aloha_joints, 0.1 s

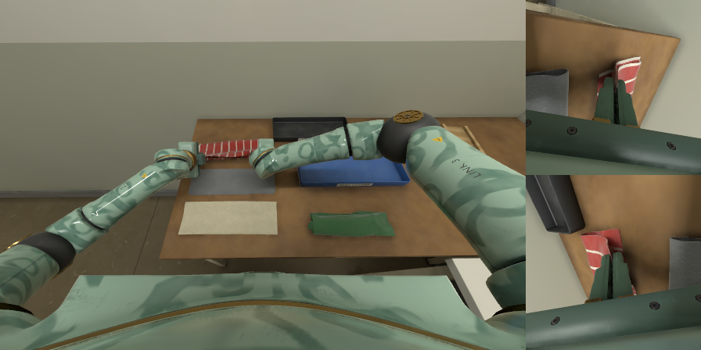R joints 83 8 -115 87 49 -82 39, 561 -11 28, 71 -1 -70, -70 -2 -71, 3. L joints 30 40 -45 107 31 -75 -17, 547 236 26, 70 1 -71, 71 -1 70, 3. Torso joints 324. Base. Head 0 58. Camera 140 0 546, 53 0 -85, 0 -100 0
[0.527, 0.692, -0.790, 1.864, 0.534, -1.313, -0.293, 0.02, 1.441, 0.143, -2.002, 1.519, 0.856, -1.429, 0.684, 0.02, 0.324, 0.000, 0.000, 0.000, 0.002, 1.012]

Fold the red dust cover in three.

[0.505, 0.697, -0.793, 1.871, 0.492, -1.289, -0.282, 0.00, 1.428, 0.143, -2.009, 1.527, 0.829, -1.443, 0.709, 0.00, 0.324, 0.000, 0.000, 0.000, 0.003, 1.012]
